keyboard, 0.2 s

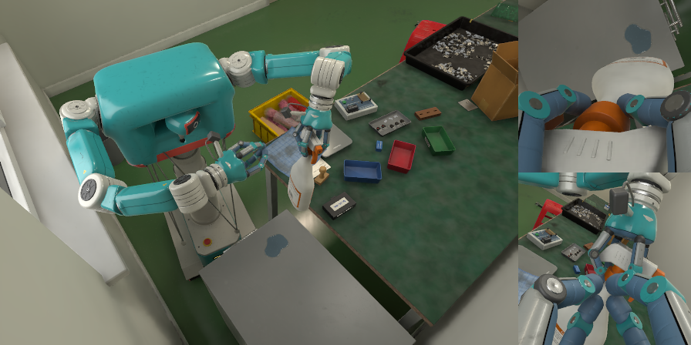R -30 615 556, 74 10 66, 62 26 -74, 9, tips 0 -11 123, 11 0 123, 0 11 123, -11 0 123. L 102 686 608, -19 90 -39, -84 6 54, 22, tips 0 21 121, 22 0 121, 0 -14 122, -18 0 122. Camera 1756, -4 79 62, 100 5 0

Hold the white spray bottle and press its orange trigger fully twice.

R> d13 f10 w1 i1 l4 x1 L> a17 r8 w9 e8 x15 middle -1 0 0 ring 0 0 -1
